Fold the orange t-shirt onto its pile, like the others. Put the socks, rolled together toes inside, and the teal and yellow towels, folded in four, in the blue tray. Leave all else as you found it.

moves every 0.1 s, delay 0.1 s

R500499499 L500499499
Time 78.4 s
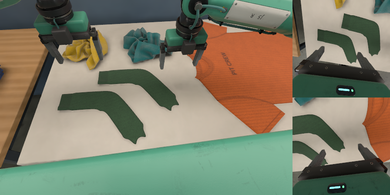C558 R525597342500600501599500512110e615555326 L446583334499600500599501512110e362542298 E493558

E509498
E533493
E566486
E599479
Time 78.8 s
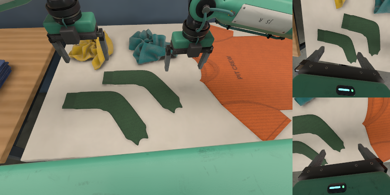C557 R533597340500600501600500505110e622555317 L453583337499600500600501505110e367542307 E497557

E624474
E636471
E634471
E618475
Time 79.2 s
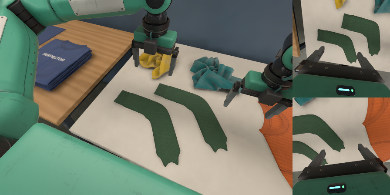C551 R580599306500600501589500455110e647557242 L510585343499600500589501454110e420544360 E527551

E589481
E553489
hold
hold
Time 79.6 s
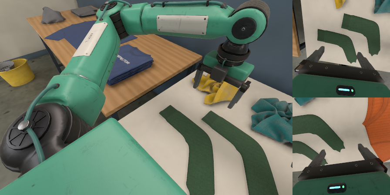C546 R601600269501600500567500425110e640558186 L549586329499600500566501425110e472545378 E548546

hold
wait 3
E498500
E485500
E463500
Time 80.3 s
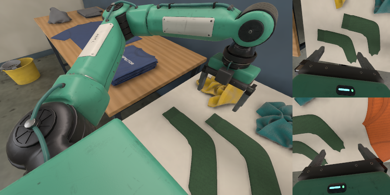C546 R602600268501600500565500424110e639558184 L551586328499600500565501424110e474545378 E549546

E434500
E404500
E378500
E357500
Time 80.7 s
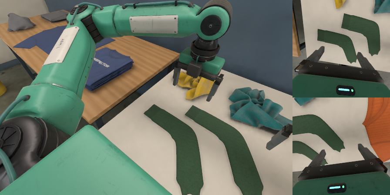C546 R591600291500600500581500442110e646558218 L527586339499600500581501441110e441545369 E535546

E342500
E334500
E334500
E342500
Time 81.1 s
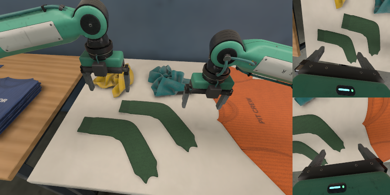C546 R535600337500600501600500503110e623558312 L456586336499600500600501502110e368545308 E498546

E358500
E379500
E405500
E436500
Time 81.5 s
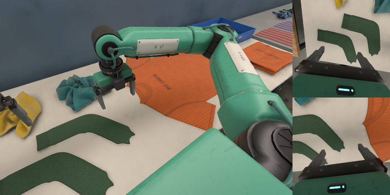C546 R464600340500600501578500562110e549558373 L401586291500600499579501562110e348545217 E461546

hold
hold
hold
hold
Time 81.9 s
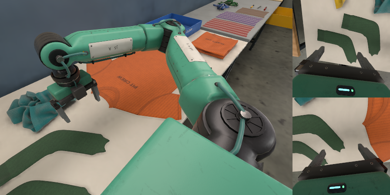C546 R441600330500600500563500578110e517558381 L390586269500600499563501577110e354545185 E449546

hold
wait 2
B500499500
B500495500
B499488500
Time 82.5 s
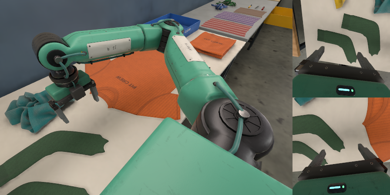C546 R441600330500600501563500578110e517558381 L390586269500600499563501578110e355545184 E448546

B498480499
B497474499
B497468499
B497462499
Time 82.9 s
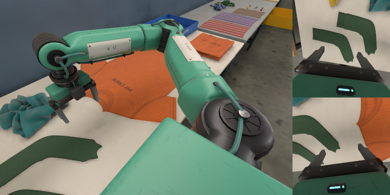C546 R441600330500600501563500578110e516558380 L390586269500600499563501578110e354545183 E448546

B496456499
B495451499
B495446499
B495442498
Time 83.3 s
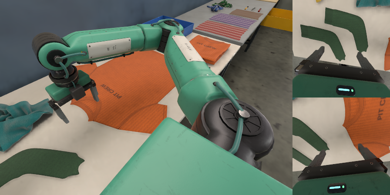C546 R441600330500600501563500578110e515558380 L390586269500600499563501578110e353545182 E448546

B494438498
B494434498
B494431498
B493430498
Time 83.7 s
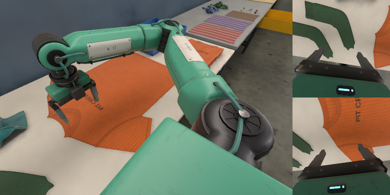C546 R441600330500600501563500578110e514558379 L390586269500600499563501578110e352545182 E448546

B493429498
B493427498
B494427498
B493428498
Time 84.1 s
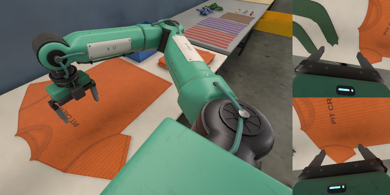C546 R441600330500600501563500578110e514558379 L390586269500600499563501578110e352545181 E448546

B493429498
B494431498
B494433498
B494437498
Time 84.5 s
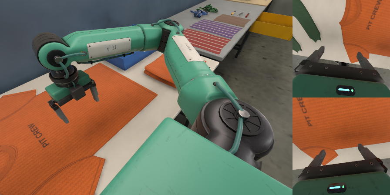C546 R440600330499600500563500578110e514558379 L390586269500600499563501578110e352545181 E448546

B494440499
B495444499
B495449499
B496454498
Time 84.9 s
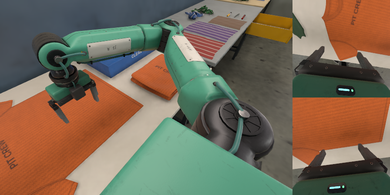C546 R440600330499600500563500578110e514558379 L390586269500600499563501578110e352545182 E448546

B496459499
B497465499
B498472499
B498479499
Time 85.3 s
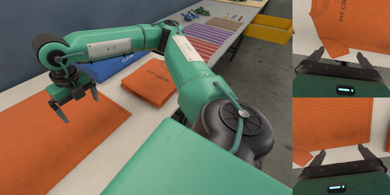C546 R440600330499600500563500578110e515558380 L390586269500600499563501578110e353545182 E448546

B498485500
B499491500
hold
hold
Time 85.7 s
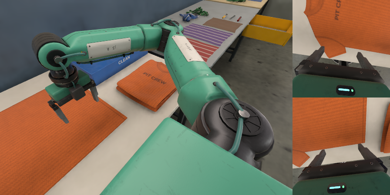C546 R440600330499600500563500578110e516558381 L390586269500600499563501578110e354545184 E448546

hold
hold
hold
hold
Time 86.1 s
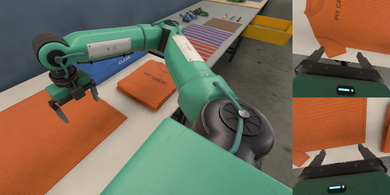C546 R441600330500600500563500578110e517558381 L390586269500600499563501578110e355545184 E448546

R501496499 L501496499
R500490499e499492500 L500491499e500492501
R500484499e499484500 L500484499e500485501
R501479499e499480500 L501478499e500481501
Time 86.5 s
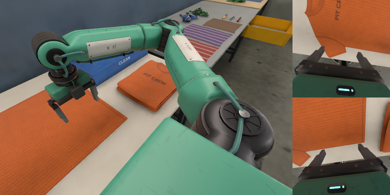C546 R441600330500600500563500578110e517559381 L390586269500600499563501578110e355546184 E448546

R501475499e499480500 L501475499e500480502
R501475500e499479500 L501476500e500479502
R501477500e499479500 L501477500e500479501
R501480499e499481500 L501480499e500481501
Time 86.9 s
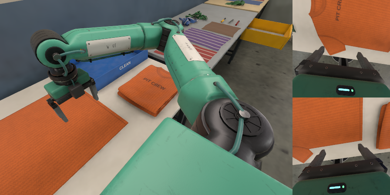C546 R441598330500600500563500578110e517559381 L390585269500600499563501578110e355546184 E448546

R501480499e499482500 L501480499e500482501
R500481499e499483500 L501481499e500483501
R500483499e499484500 L500483499e500484501
R501482499e499484500 L500483499e500484501
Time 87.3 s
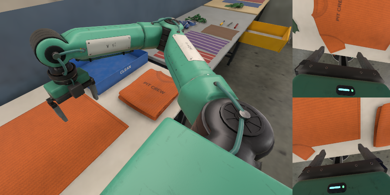C546 R440598330500600500563500578110e516558381 L390584269500600499563501578110e355545184 E448546

R501482499e499484500 L501482499e500484501
R501484499e499485500 L501484499e499485501
R501482499e499482500 L501482499e499483502
R501478500e499479500 L501478500e500479501
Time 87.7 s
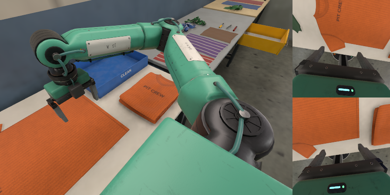C546 R441599330500600500563500578110e516559381 L390585269500600499563501578110e355546184 E448546

R501479499e499481500 L501479499e500480501
R501482499e499482500 L501482499e499482501
R501486499e499484500 L501487499e499485501
R501493499e500491500 L501493499
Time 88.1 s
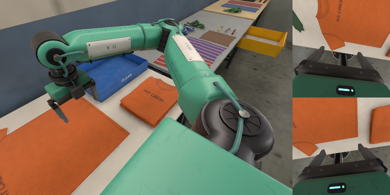C546 R441600330500600501563500578110e517559381 L390586269500600499563501578110e355546184 E448546

Re499500500
R500499500
hold
hold
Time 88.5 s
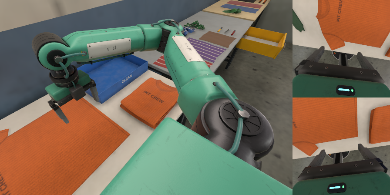C546 R441600330500600500563500578110e517559381 L390586269500600499563501578110e355546184 E448546

hold
E511502
E536508
E570516
E602523
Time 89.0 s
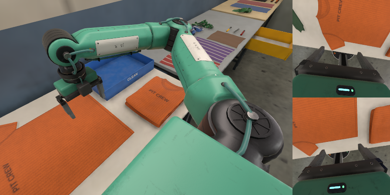C547 R449600334500600501569500573110e529558379 L394586277500600499569501572110e351545196 E453547

E625528
E632529
E625528
E602523
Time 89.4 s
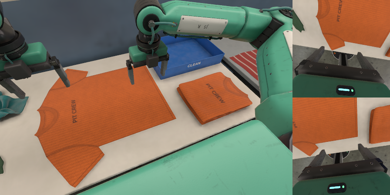C554 R506598345500600501596500529110e597556344 L430584323499600499596501529110e353543273 E483553

E567515
hold
hold
hold
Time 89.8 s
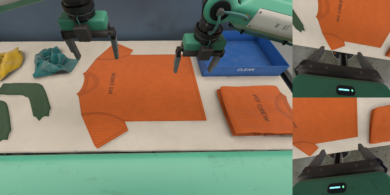C557 R537597338500600501600500500110e625555311 L458583339499600500600501500110e370542313 E499557

hold
hold
hold
R505509500500507500496 L493511501500507500496
R510519502500515500492 L486524502500514500492
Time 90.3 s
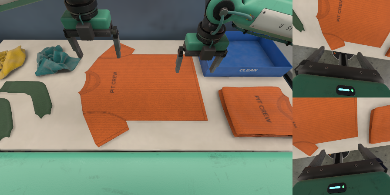C557 R539597337500600501600500498109e626555310 L459583339499600500600501498109e371542314 E500557

R511523503500517500500 L482529503500517500500
R511522503500517500496 L482528503500518500496
R511522502500517500500 L482528503501517500500
R512522503500517500495 L483528502501517500495e487515489
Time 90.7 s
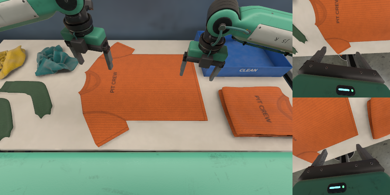C557 R544607339500600500596500473098e630560306 L452596341499600499596500472098e365550310 E500557

R512522503500517500500 L483528502500517500500e488512489
R512522503501518500496 L483527503500517500496
R511523503501518499500 L483528503500517500500
R511523503500517500496 L482528503501517500496
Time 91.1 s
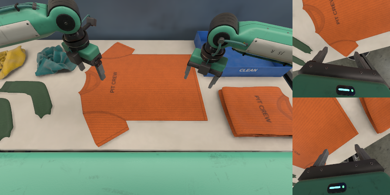C557 R549617341500600501586500448089e633564303 L444608342500600500586500449089e360556305 E500557

R511523502500517500500e505508493 L482528503501517500500
R512522502500517500496e505507493 L483528502500517501496
R512522503500517500500e504507494 L483527503500517500500
R512523504500517500496 L483528503500518500496
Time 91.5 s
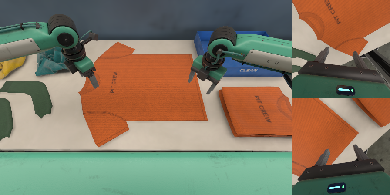C557 R554627343500600500569500428081e636568299 L437621344499600500570500428081e355561300 E500557

R511522503500517500500 L483528503501517500500
R511522503501517500496 L483528503501517500496
R511522502501517500500 L483527502500517500500
R512522502500517500496 L483527503500517500496
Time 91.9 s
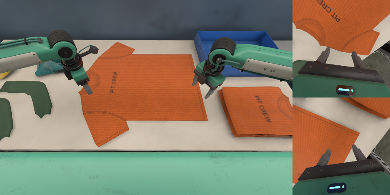C557 R559638344500600500549500413073e637572296 L429634346500600500548500412073e352566296 E500557

R512523503500517500500 L483527504501517500500e497506494
R511523503500517500496 L483528503501517500496e497503495
R511522503500517500500 L482527503500517500500e498505496
R512522503500518499495 L482527502500517501495
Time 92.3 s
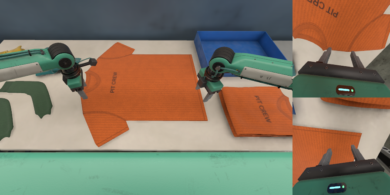C557 R564648346500600500524500403065e639575294 L422646348500600500524500403065e350569292 E500557

R512522503501518500500 L483528502501517501500
R511521503501516500500 L485526503501516500500
R507512501500509500500 L490515501500510500500
R502503500500503500500 L496504500
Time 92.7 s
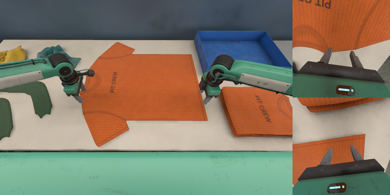C557 R568657348500600500500500400060e639579291 L415658349500600500500500400060e349572290 E500557

hold
hold
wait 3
R500498499 L501498498
hold
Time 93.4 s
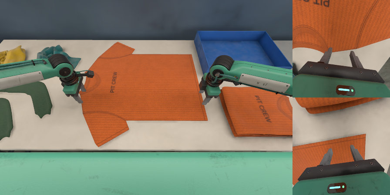C557 R569658348500600500499500400060e639580291 L415658349500600500499500400060e349572290 E500557

hold
hold
R501510499 L498510500
R501521500 L497520501500501500500
R502526500 L497525501
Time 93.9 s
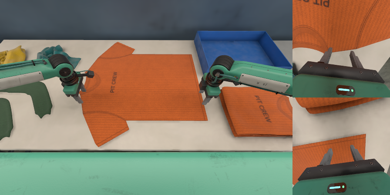C557 R569659348500600500499500400060e639580291 L415659349500600500500500400060e349573290 E500557

R502524501 L497523501
R501518500500500500500 L498517499501500499500
R500511499 L499511499
R500508499 L499508499
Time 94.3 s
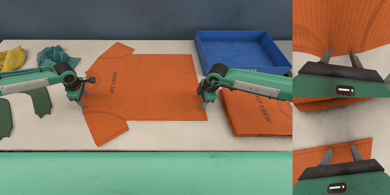C557 R569669348500600500499500400060e637585292 L414669350500600500498500400060e350577291 E500557

R500508499 L500507500
R501508498 L500505500
hold
hold
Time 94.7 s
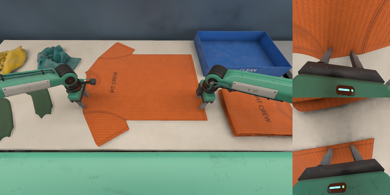C557 R569671349500600501499501400060e637586293 L413672351501600500499500400060e351578292 E500557

R500506498499500500494 L500504499500500501493
R500504498 L500503499
hold
L500503499
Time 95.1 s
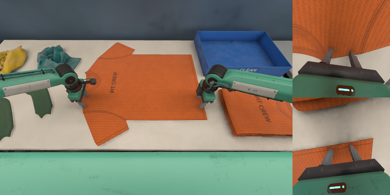C557 R569670349500600500499500400054e637586293 L413671350500600500499500400053e351578292 E500557

hold
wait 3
R501504498499500500492 L500503499500500500493
hold
hold
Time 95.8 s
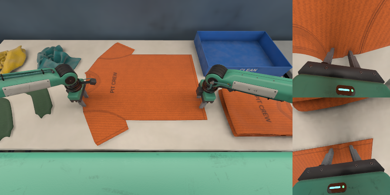C557 R569670349500600500499500400047e637585293 L413671350501600500499500400047e351578292 E500557

hold
R501504498500500500493 L500503499500500500493
hold
hold
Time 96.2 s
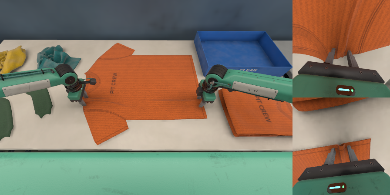C557 R569670349500600501499501400040e637585293 L413671350501600500499500400040e351578292 E500557

hold
R501504498499500500493 L500503498500500501493
hold
hold
hold
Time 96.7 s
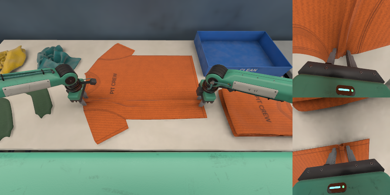C557 R569670349500600500499500400033e637585292 L413671350500600500499500400033e351578292 E500557

R501504498499500499493 L500503499500500500493
hold
hold
R500504498500500500500
R500504498500500500492e499499502 L500503498500500500493
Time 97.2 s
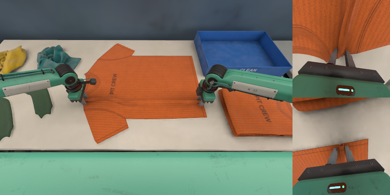C557 R569670349500600500499500400027e637586293 L413671351500600501499501400026e351578292 E500557

hold
hold
hold
R501504499499500500493 L500503498499500500492
